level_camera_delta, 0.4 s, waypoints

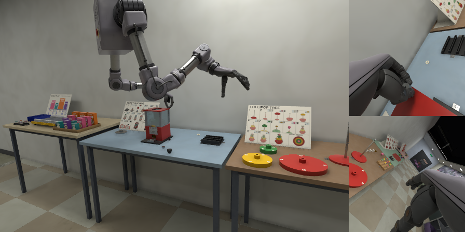R 285 89 992, 19 92 -34, 90 -31 -32, 96, tips 15 -12 123, 26 105 124, 5 106 125, -16 106 122, -40 102 103. L -55 255 1700, 0 100 0, -86 0 -51, 11, tips 16 -34 124, 21 -56 124, 5 -64 125, -12 -43 55, -28 -40 51. Base. Camera 524, -1 20 98, 100 4 0

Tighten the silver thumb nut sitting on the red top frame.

R499500501500500500500t500500500 L497499507501507500489t497479492i500506498m500514494r500500500l500500500 B500500500
